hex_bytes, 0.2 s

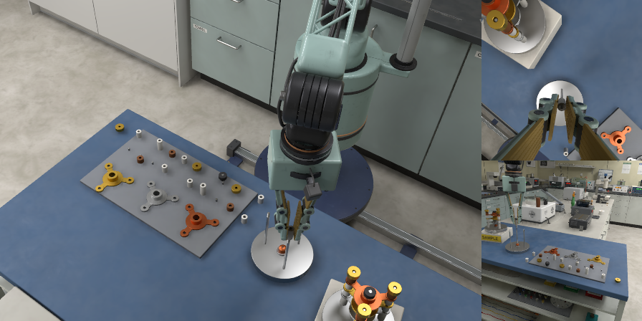R 138 906 671, 0 100 0, -100 0 -2, 14. Base. Camera 1939, 3 73 69, 100 -4 0

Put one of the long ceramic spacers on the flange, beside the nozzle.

7FB7FB847800800800FFF800800800
